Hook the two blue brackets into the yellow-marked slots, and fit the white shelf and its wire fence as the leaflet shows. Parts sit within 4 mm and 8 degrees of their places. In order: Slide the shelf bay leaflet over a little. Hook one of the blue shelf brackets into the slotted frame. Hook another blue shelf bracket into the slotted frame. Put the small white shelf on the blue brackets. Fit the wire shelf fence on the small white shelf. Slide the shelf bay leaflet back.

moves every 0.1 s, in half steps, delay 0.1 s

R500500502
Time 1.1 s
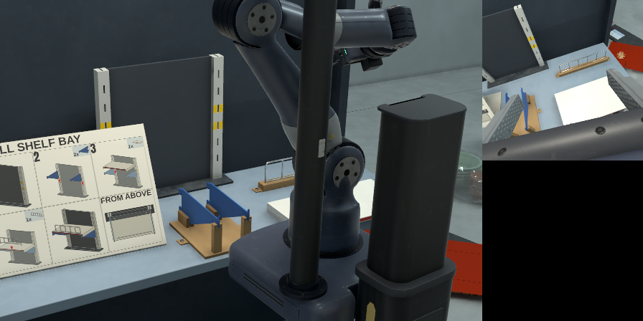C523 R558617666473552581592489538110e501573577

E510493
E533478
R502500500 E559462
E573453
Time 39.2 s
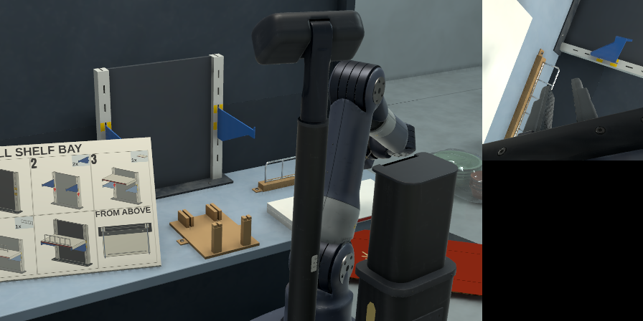C523 R554693711426539554444419482026e558618623

R576542451491510531500
R574548450491508531500
R571552454491508533505
R568560457491510533500
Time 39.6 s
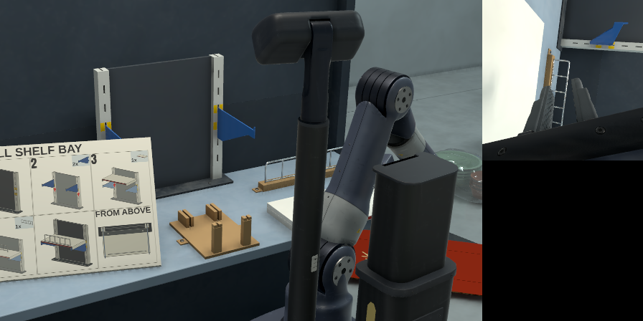C523 R571703700422525558464407491026e573623628

R563570462491510533506
R553574467491508533500
R546576469491508531503
R533560478494506521500
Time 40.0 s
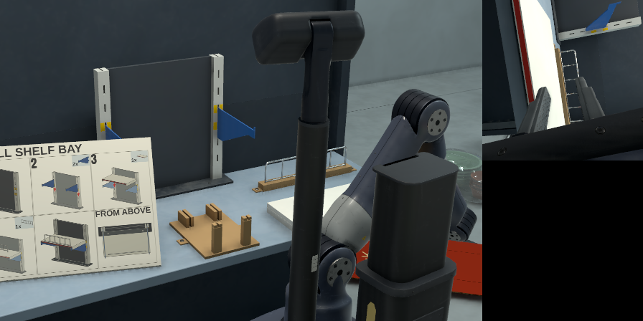C523 R586720691423507563490400499038e598640634

R523544486494504515500
R510522494496502507500
hold
hold
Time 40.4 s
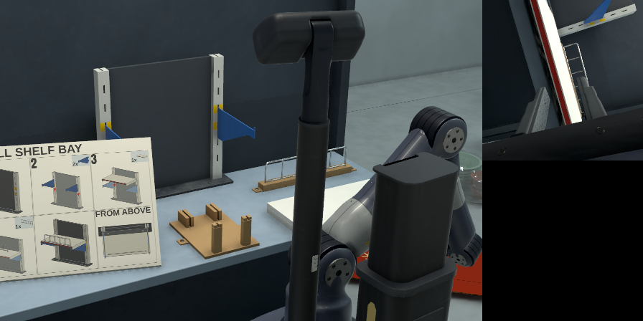C523 R589726689424503564498400502038e604646635

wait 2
R498500499
hold
R498500499
hold
R498500501
hold
R495502503502500501494
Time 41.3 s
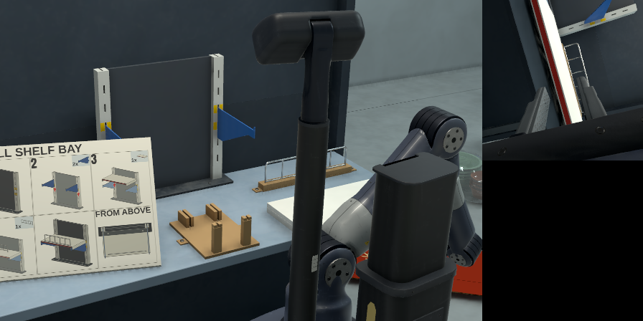C523 R589726689423503564497400502038e604646635

R480510511503500503500
R467516522503500505492
R458514532503500503500
R455506535502500501490
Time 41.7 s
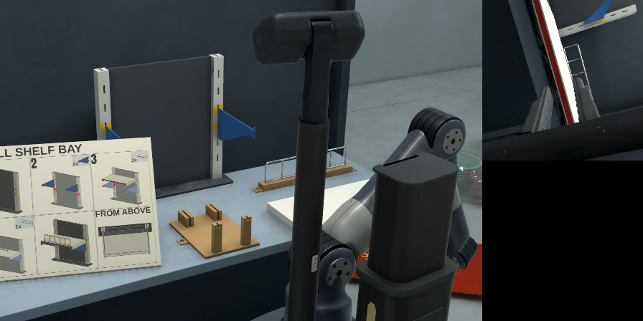C523 R585728692423501564499400500029e604648638

R458500532
R465498528
R471498523
R474498520
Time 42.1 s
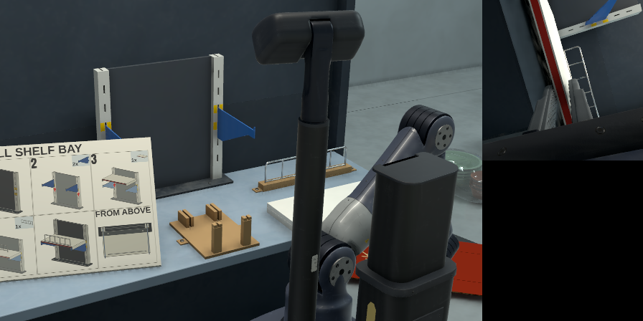C523 R575729700423500564500400499019e599648645

R484498512
hold
hold
hold
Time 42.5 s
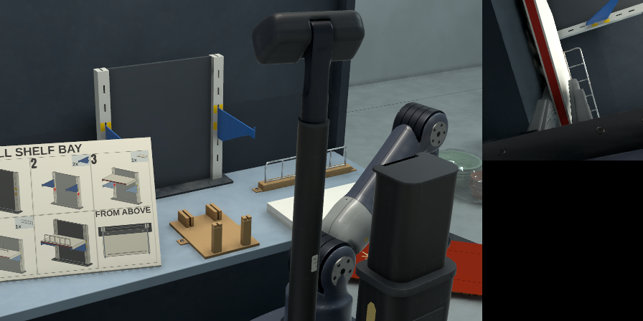C523 R573729702423500564500400500019e598648647

hold
R500500500500500500481
hold
hold
hold
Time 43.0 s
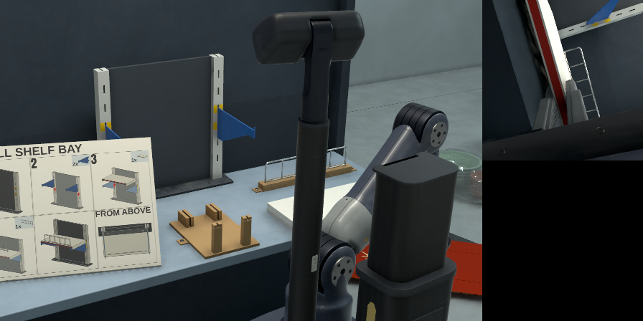C523 R573729702423500564500400500012e598648647

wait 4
R500496500
hold
R501496498
hold
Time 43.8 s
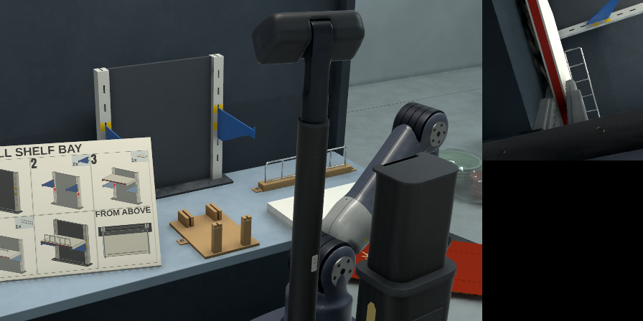C523 R573729702423501564499400500012e597648647

hold
R498492499
R497472497
R493446496
R480420488
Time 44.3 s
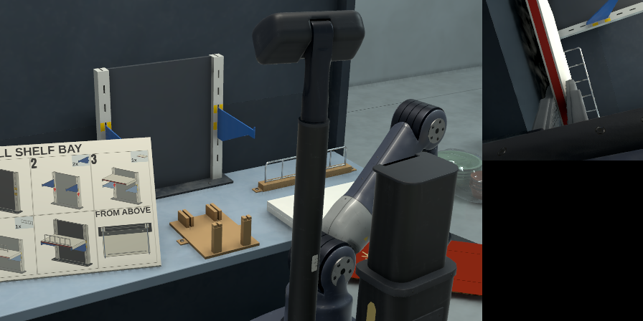C523 R572724701424502564499400502012e594643644

R468404483
R460400478507500504500
R458400478
R458400478
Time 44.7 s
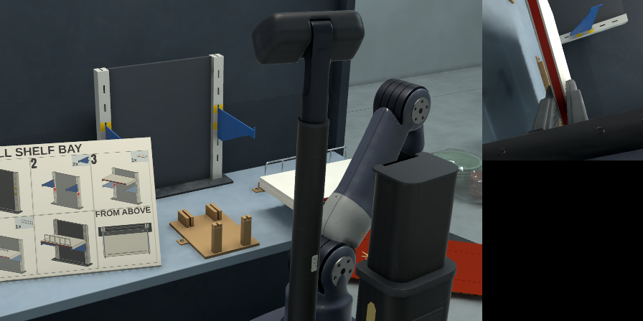C523 R566706698424501565500400501012e584631636

R458400478
R458404478
R456402477
R451408482
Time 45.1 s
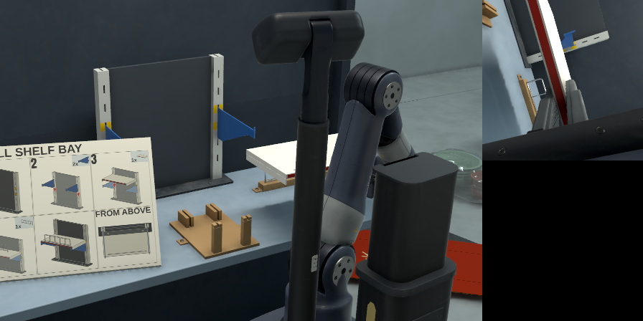C523 R557685693424501565500400501012e565619621

R442410486
R434420490
R424428495
R415444501
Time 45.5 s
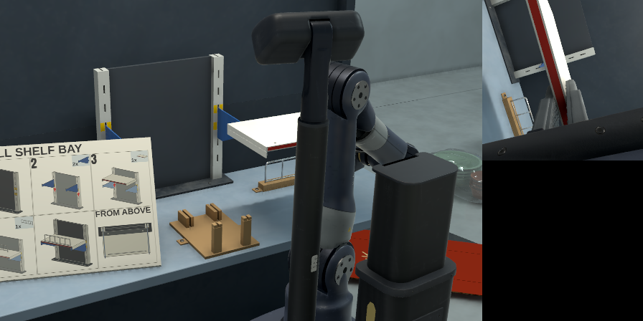C523 R543667691424501565500400501012e546614605

R407456507
R403470512
R401482518
R403490520506498502500
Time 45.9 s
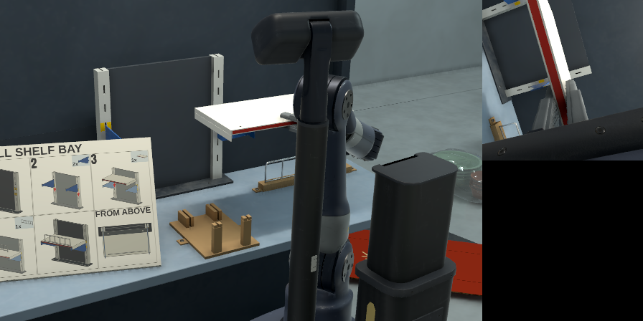C523 R522660693424500565500400501012e537615590

R400496522
R402498524
R399498526
R400496524
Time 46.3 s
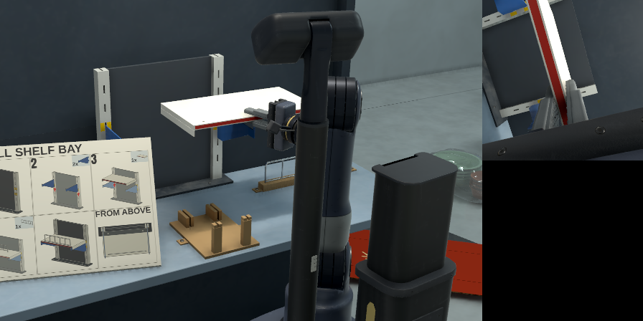C523 R500659698424500565500400500012e542615587

R400496524
R400496524
R402498524
R415498520
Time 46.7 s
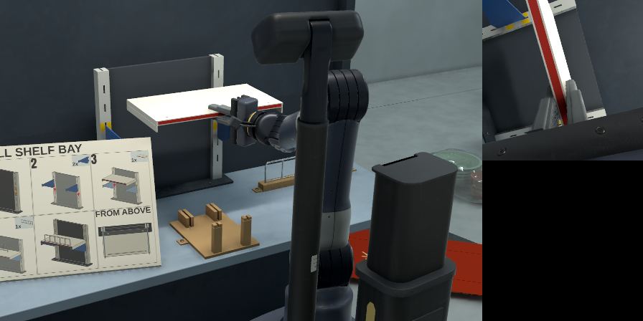C523 R476659704424500565501400500012e544614597

R436498515
R464496509
hold
hold
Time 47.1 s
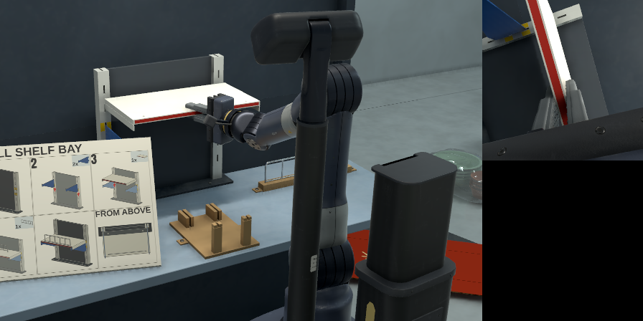C523 R466659705423500564501400500012e543614602

R502494501506500502500
hold
R500496500507500504500
hold
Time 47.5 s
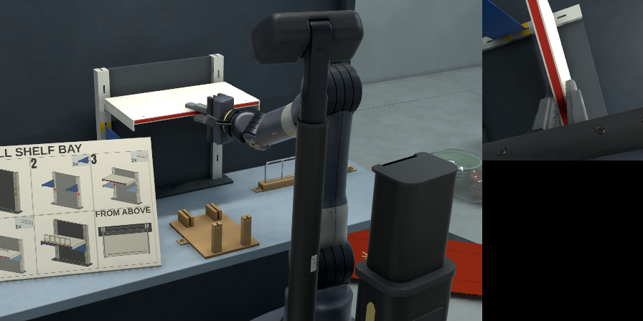C523 R466659705423499564500400499012e542614603

R502496501
hold
hold
R504492501
hold
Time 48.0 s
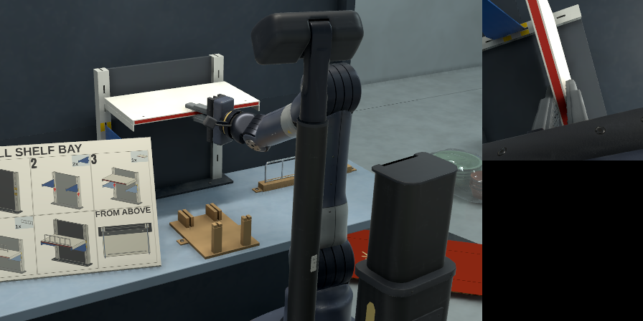C523 R466659706424498564501400499012e542614603

hold
R502494499
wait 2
R495512505506500502500
R489530509
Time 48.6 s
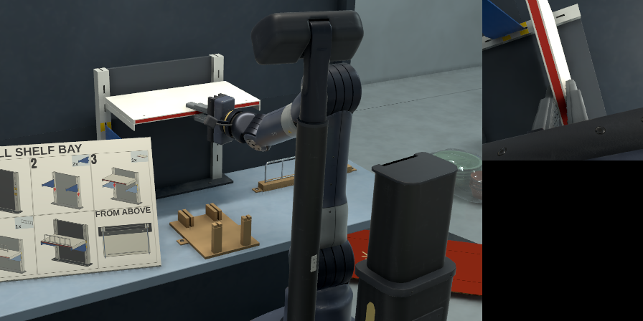C523 R467659706424498564501400498012e542614604

R489542509
R495542505
R499538502
R502532501
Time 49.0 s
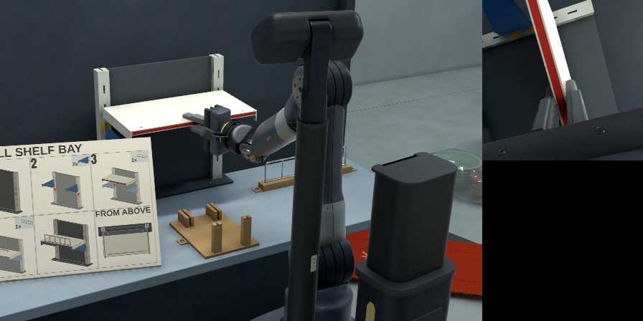C523 R465668708424498565501400498012e538615611

R502522499
R501516498
R501512498
R501510498
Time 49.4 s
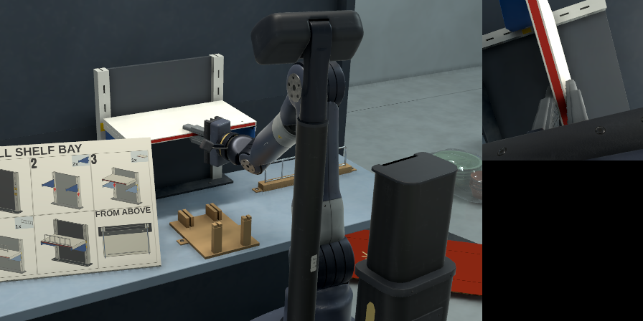C523 R465675708424498565501400498012e536616616

R502506501506498502500
hold
R502498501504500501500
R501498498
